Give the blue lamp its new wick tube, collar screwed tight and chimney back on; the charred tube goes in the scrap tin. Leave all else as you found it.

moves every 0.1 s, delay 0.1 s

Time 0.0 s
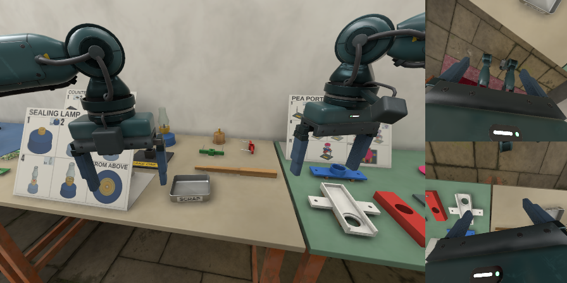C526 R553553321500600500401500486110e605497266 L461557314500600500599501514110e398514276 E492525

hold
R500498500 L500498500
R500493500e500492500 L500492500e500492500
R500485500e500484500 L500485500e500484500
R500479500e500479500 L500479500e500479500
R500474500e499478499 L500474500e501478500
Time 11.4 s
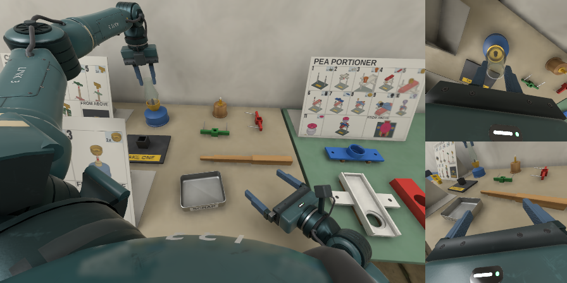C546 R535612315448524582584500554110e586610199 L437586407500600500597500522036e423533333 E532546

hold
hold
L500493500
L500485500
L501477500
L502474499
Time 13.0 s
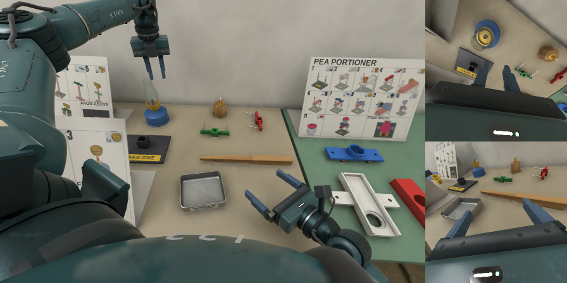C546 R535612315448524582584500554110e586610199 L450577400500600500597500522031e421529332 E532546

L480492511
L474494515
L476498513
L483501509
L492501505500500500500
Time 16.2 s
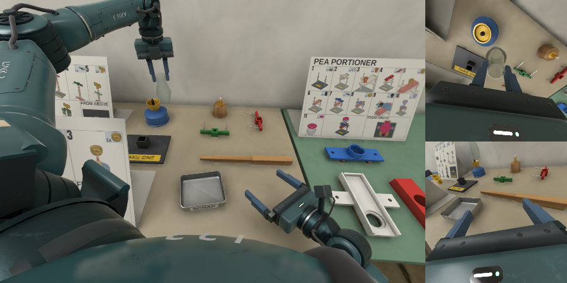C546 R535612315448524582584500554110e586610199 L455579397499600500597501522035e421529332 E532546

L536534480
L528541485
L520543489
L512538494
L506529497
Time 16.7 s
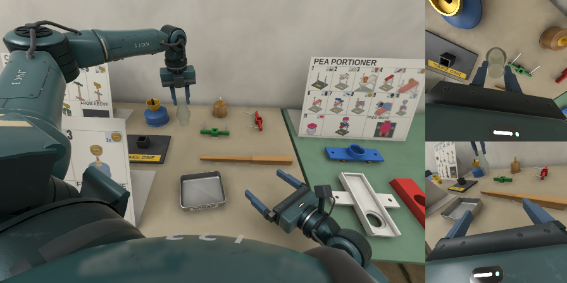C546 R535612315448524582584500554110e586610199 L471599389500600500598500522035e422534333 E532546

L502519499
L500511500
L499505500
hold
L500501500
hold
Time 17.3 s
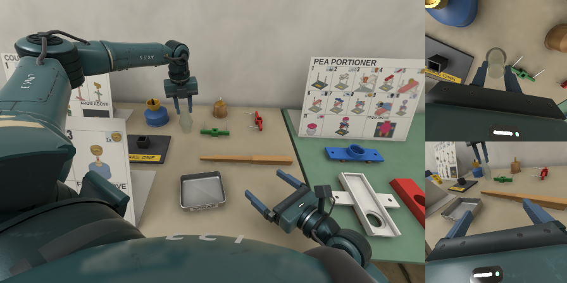C546 R535612315448524582584500554110e586610199 L472606389500600500598500522035e423538334 E532546

L500501500500499500523
hold
hold
L500499500
hold
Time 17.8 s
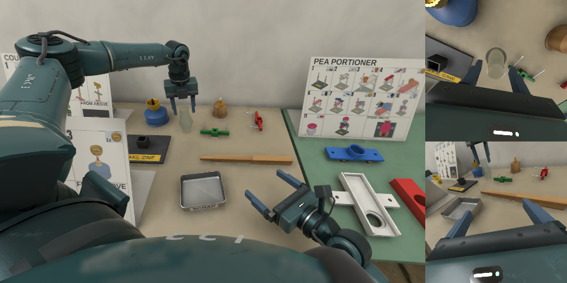C546 R535612315448524582584500554110e586610199 L472607389500600500597500523058e423538334 E532546

hold
L500498500
L500493500
L499486501500500500514
L496477503
L489472506
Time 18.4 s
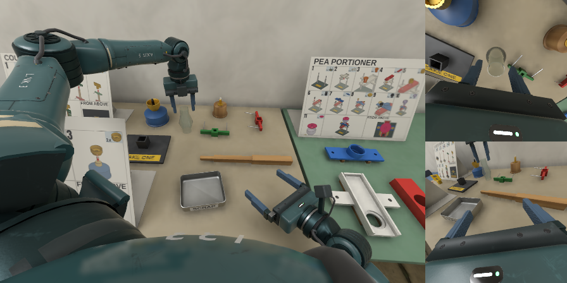C546 R535612315448524582584500554110e586610199 L472603389500600500597500523060e423537333 E532546

L476475514e496491498
L463483521499501500500e497492498
L455495524e498499500
L453505524500500501500
L453512522
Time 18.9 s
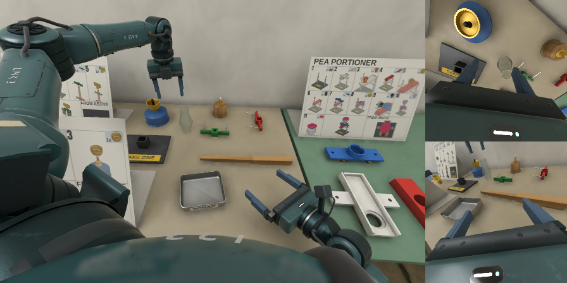C546 R535612315448524582584500554110e586610199 L457593397501600499598499522072e421533332 E532546

L458513520
L469510515
L481506509
L492502504
hold
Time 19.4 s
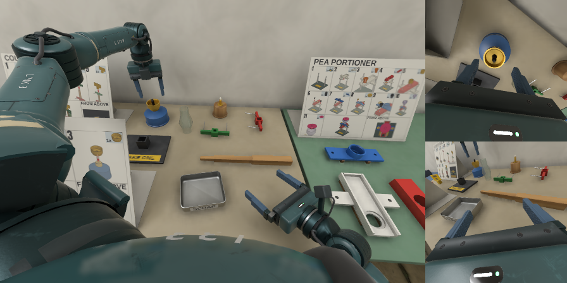C546 R535613315448524582584500554110e586610199 L438599406500600499598500522072e423538333 E532546

L500500501
hold
hold
L500506499
L500513499
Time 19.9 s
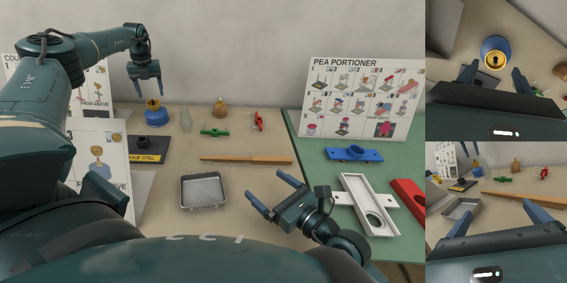C546 R535613315448524582584500554110e586610199 L437599407500600500598500522072e423538334 E532546

L499521500
L500524500
L500521500
L500515500500500500472
L500508500
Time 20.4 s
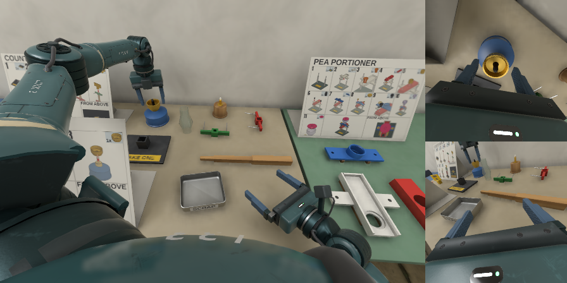C546 R535613315448524582584500554110e586610199 L437609406500600500598500522072e424542334 E532546

L500503500
hold
hold
hold
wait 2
L501493500
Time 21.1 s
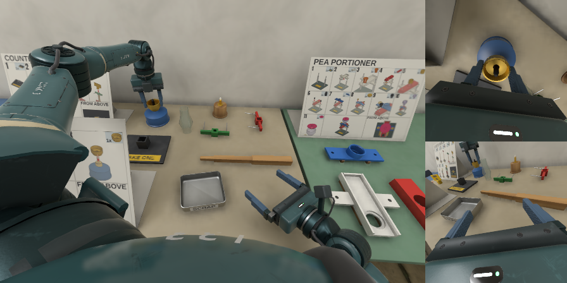C546 R535613315448524582584500554110e586610199 L437611407500600500597500522054e424543334 E532546

L501485500
L502472496
L505462489501500500500
L509462479
L512469470
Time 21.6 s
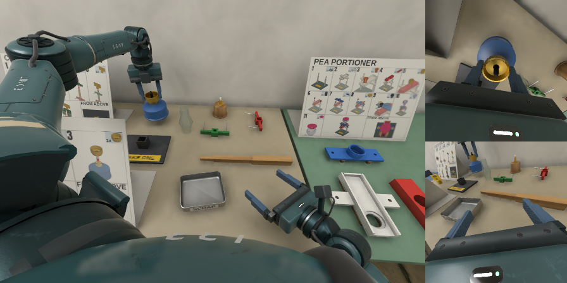C546 R535613315448524582584500554110e586610199 L439599403499600500597500522054e420538332 E532546

L515477464
L517483461
L518488459
L519491458
L522493459
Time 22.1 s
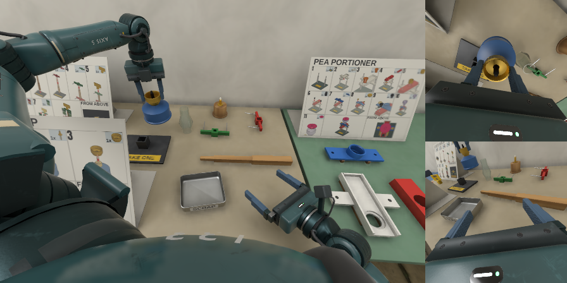C546 R535613315448524582584500554110e586610199 L447589383499600501598501522054e405535323 E532546

L525495461
L528497462e497496496
L531498464
L534498468
L536500470
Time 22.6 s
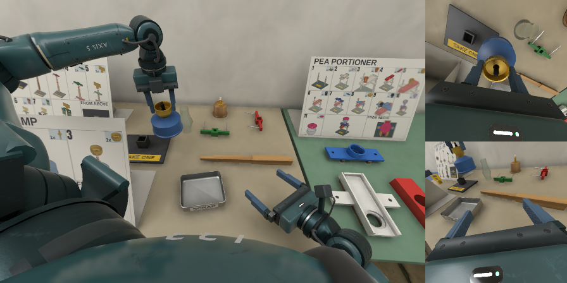C546 R535612315448524582584500554110e586610199 L462587363499600500597501522054e401535319 E532546

L539502474
L541503477500500499500
L542504478
L541504478
L541504478e530492517
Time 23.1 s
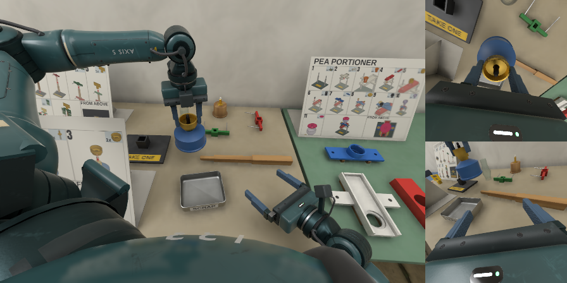C546 R535612315448524582584500554110e586610199 L483590349499600500597500522054e410532326 E532546

L542505479e534492517
L542506479e537493516
L542506480e538494514
L541506480
L541507480500500499500
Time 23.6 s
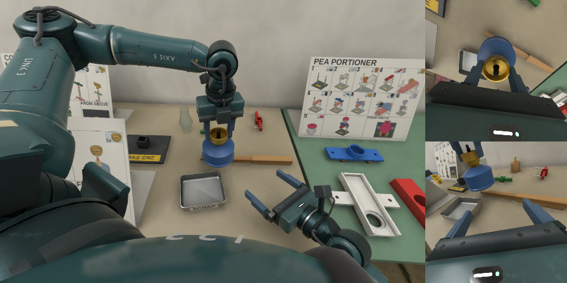C546 R535612315448524582584500554110e586610199 L505593338499600500597501522054e429529335 E532546

L541509481
L540513481
L537519482
L531524485e535509502
L519525491e523510501
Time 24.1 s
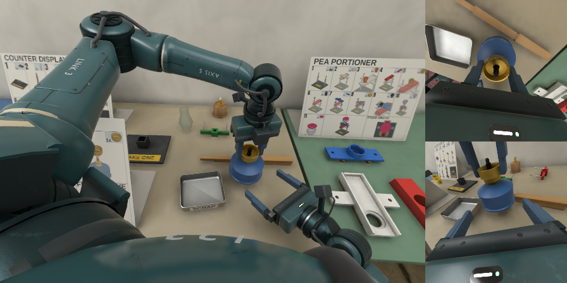C546 R535612315448524582584500554110e586610199 L526602329500600500597500522054e452531339 E532546

L507523496e513509500
L501516499
L500509500
L500503501
hold
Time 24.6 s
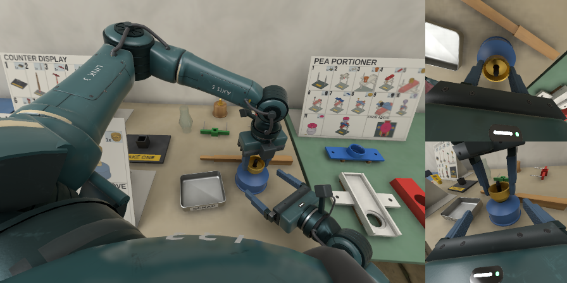C546 R535612315448524582584500554110e586610199 L530610327499600500597501523054e459535339 E532546

hold
L500499500500500500500
hold
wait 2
L500500500500500500518
hold
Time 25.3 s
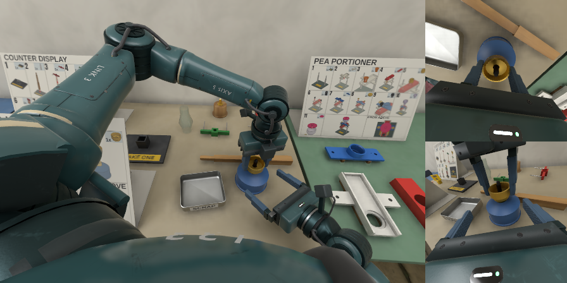C546 R535612315448524582584500554110e586610199 L530610327499600500597501523054e460535339 E532546

hold
hold
L499501500500502500500
R501502502 L499502500500505499500
R501504505 L499502500500511499500
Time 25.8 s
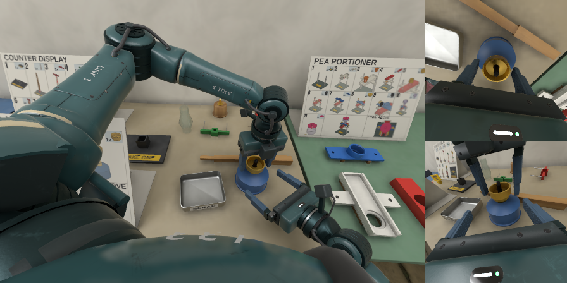C546 R535612315448524582584500554110e586610199 L529611327499600500598501520072e460535339 E532546

R501505508 L500501500500520500500
R501507510 L500500500500527500500
R500509511 L500500500500531500500
R498510511 L499500500500532500500
R497510511 L499500500500533500500
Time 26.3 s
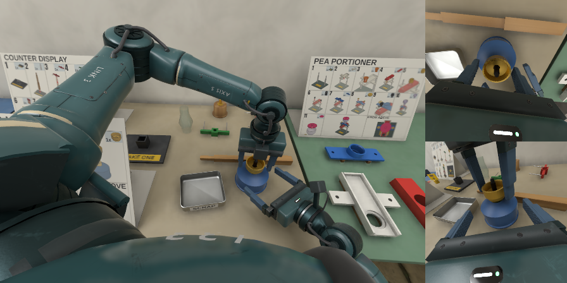C546 R536616320448524582584500554110e586610203 L529611327500600500597500477072e459536339 E532546

R496510510 L499500500500533500500
R494509510 L500500500500533500500
R493509511 L500500500500534500500e500498500
R493507512 L500500500500534500500
R493506511 L500500500500532500500
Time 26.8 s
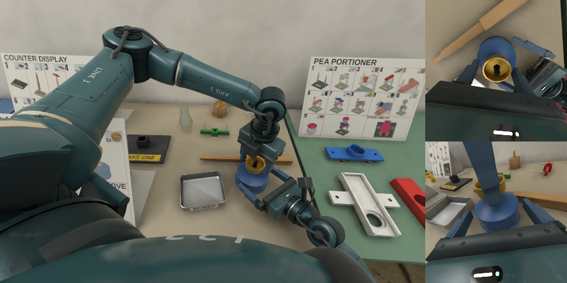C546 R533621326448524582584500554110e584611209 L529611327500600500565500424072e458536340 E532546

R493505511 L499500500500530500500
R494503510 L499500500500526500500
R496502506 L500500500500517500500
R498501503500500500474 L500500500500509500500
R499500502 L500500500501505500500
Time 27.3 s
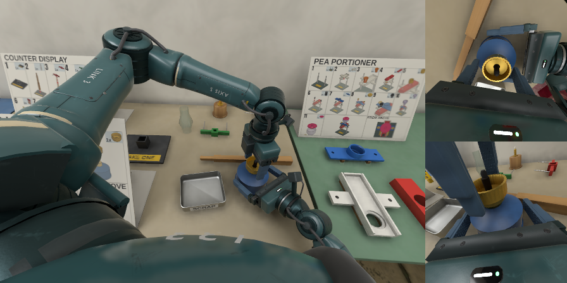C546 R530623330448524582584500554110e581611214 L529611327500600500526500403072e458537340 E532546

hold
L500500499500501500500
hold
hold
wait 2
L502498501500500500472
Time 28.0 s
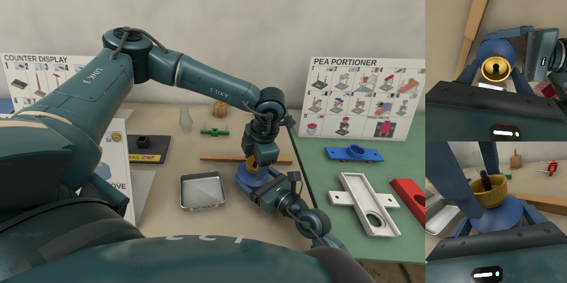C546 R529623331448524582584500554096e580611214 L529611327500600500522500403072e458537340 E532546

L503497502
hold
hold
hold
hold
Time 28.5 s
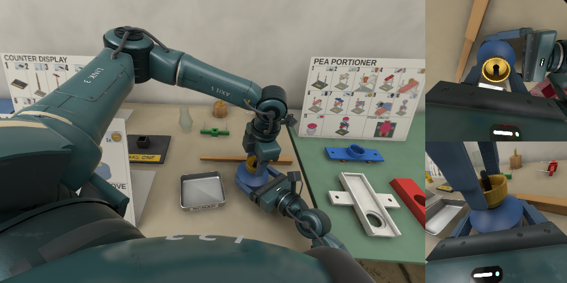C546 R529623331448524582584500554096e580611214 L529611327500600500522500403054e459536340 E532546

L501500500500488500500
L501500500500475500500e501498500
L500500500500461500500
L500500500500450500500
L500500500500445500500e502497499
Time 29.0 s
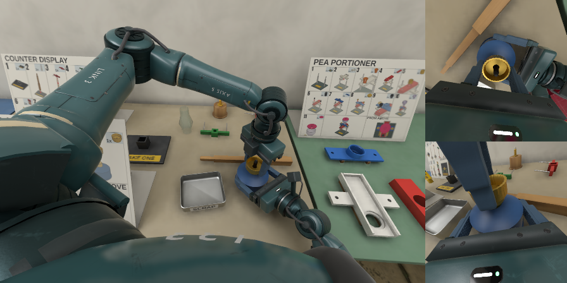C546 R530624331448524582584500554096e581611215 L530611327500600500561500421054e459536340 E532546

Re499503500 L500500500499444500500
L500500500499444500500
L500500501500444500500
L500500500500444500500
R500500500 L500500500500443500500
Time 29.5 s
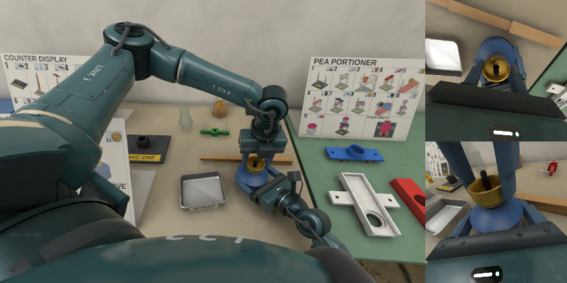C546 R530623331448524582584500554096e580611215 L530610327500600500599500513054e459535339 E532546

L500500500500444500500
L500500500500444500500e499498500
L500499500500444500500
L500499500500444500500
L500499500500444500500e500498500
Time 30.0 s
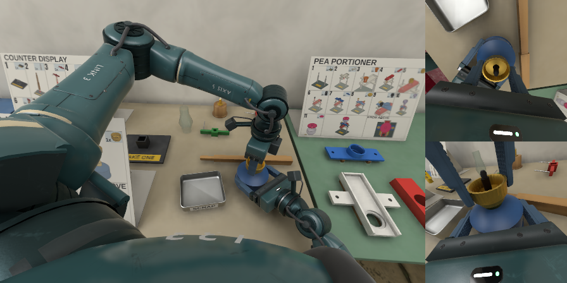C546 R529623331447524582584500554096e580611215 L530610327500600500539500592054e459534339 E532546

L500499500500444500500
L500500500500444500500e502495499
L500500500500444500500
L500499500500444500500
L500499500499444500500
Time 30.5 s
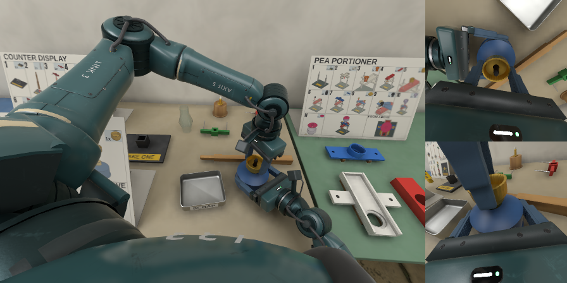C546 R529622331447524582584500554096e580611215 L530609327500600500440500580054e460532339 E532546

L500499500499444500500
L500499500500444500500e500497500
L500500500500443500500
L500500499500444500500
L500499499500444500500e502494499
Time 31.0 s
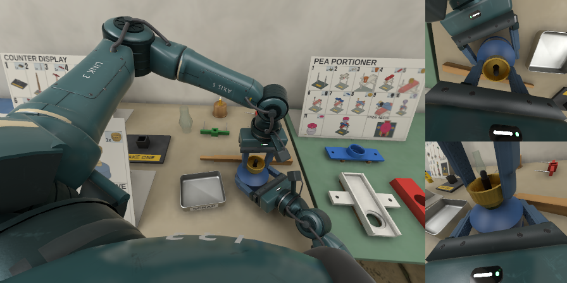C546 R530623331448524582584500554096e580611215 L530610327499600500401499488054e460532339 E532546

L500499499500446500500
L500500499500456500500
L500500500500468500510
L500500500500482500500
hold
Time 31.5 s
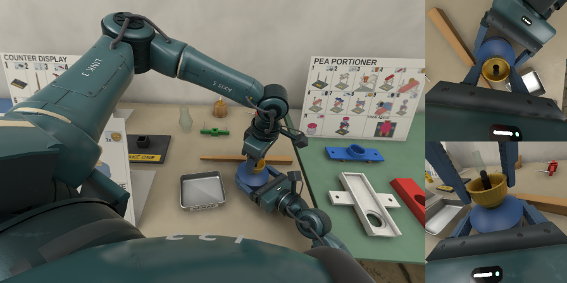C546 R530623331448524582584500554096e580611215 L530610327499600500439500421060e460531339 E532546

hold
L500500500500503500500
L500500500500519500500
L500500500500538500500
L500500500500549500500
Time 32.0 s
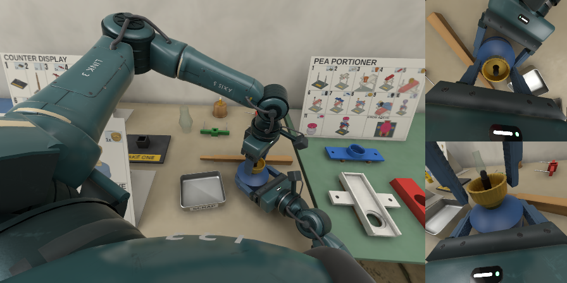C546 R530623331448524582584500554096e580611215 L530610327499600500426500432064e460531339 E532546

L500500500500553500500
L500500500500554500500e500500500
L500500500500554500500
L500500500500554500500
L500500500500554500500
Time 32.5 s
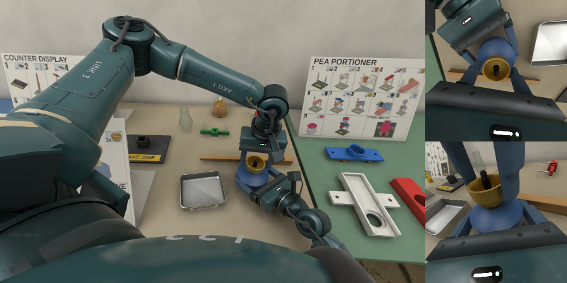C546 R530623331448524582584500554096e580611215 L530610327499600500403500524064e460532339 E532546

L500500501500555499500
L500500500500555499500e499500500
L500500500500554500500
L500500500500554500500
L500500500500554500500
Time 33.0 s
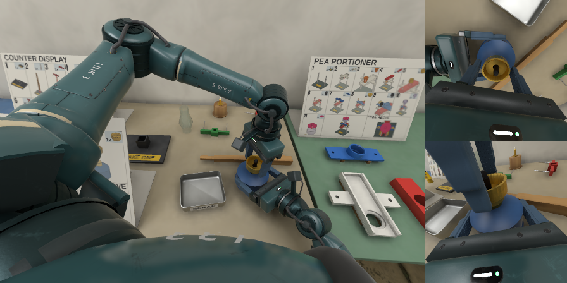C546 R530623331448524582584500554096e580611215 L530610327500600500469500595064e459533339 E532546

L500500500500554500500
L500500500500555500500e500499500
L500500500500555500500
L500500500500555499500
L500500500500553500500
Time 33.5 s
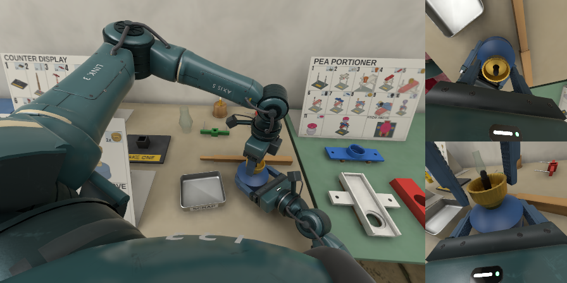C546 R530623331448524582584500554096e580611215 L530610327500600500565501576064e459534339 E532546

L500500500500545500500
L500500500500535500479
L499500500500520500500
L500500500
hold
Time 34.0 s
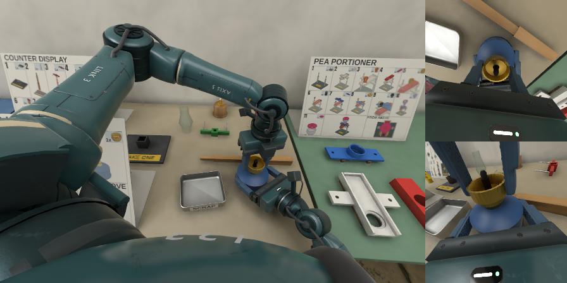C546 R530623331448524582584500554096e580611215 L530610327500600500597500524054e459535339 E532546

L500500500500498500500
L500500500500488500500
L500500500500476500500e500497500
L500500500500461500500
L500500500500449500500
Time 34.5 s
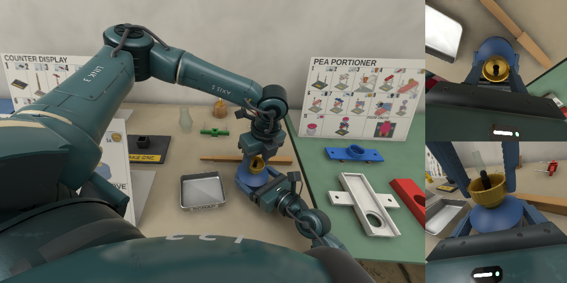C546 R530624331448524582584500554096e580611215 L530610327500600500588500547053e459536339 E532546

L500500500500444500500e502496499
L500500500500443500500
L500500500500442500500
L500500500500442500500
L500500500500442500500
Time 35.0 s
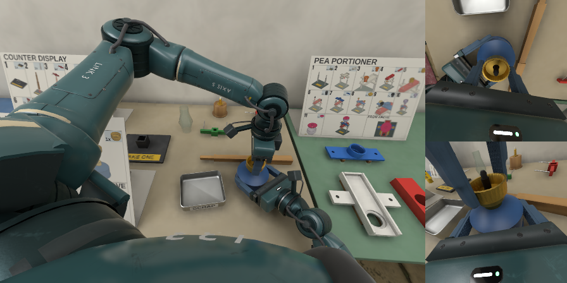C546 R530622331448524582584500554096e580611215 L530609327500600500503500600053e459533339 E532546

L500500500500443500500e500497500
L500500500500443500500
L500500500500442500500
L500500500499442500500e500498500
L500500500499443500500
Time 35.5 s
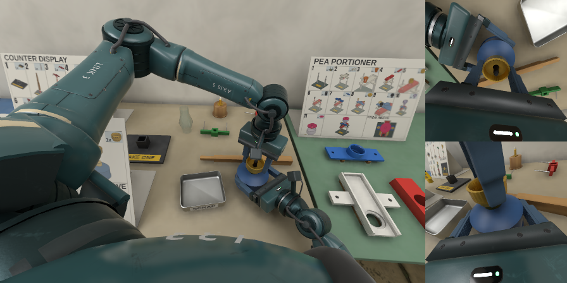C546 R530623331448524582584500554096e580611215 L530610327500600500414500551053e460533339 E532546

L500500500500443500500
L500500500500443500500e501496499
L500500500500443500500
L500500500500444500500
L500500500500454500500
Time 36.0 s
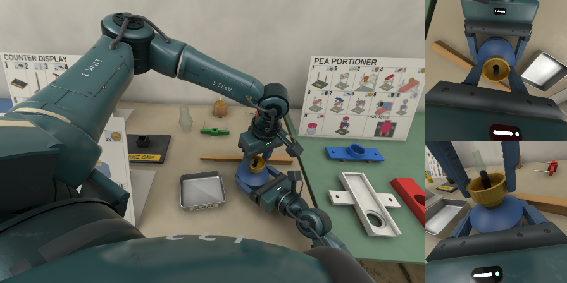C546 R529623331447524582584500554096e580611215 L530609327500600500413500450053e460531339 E532546

L500500500500467500510
L500500500500482500500
hold
hold
hold
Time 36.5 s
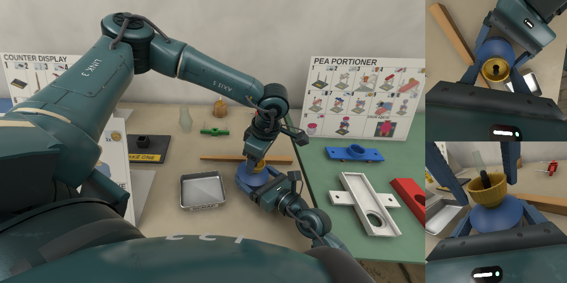C546 R530623331447524582584500554096e580611215 L530609327499600500441500419063e460531339 E532546

hold
L500500500500520500500
L500500500500539500500e500499500
L500500500500549500500
L500500500500553500500
L500500500500554500500
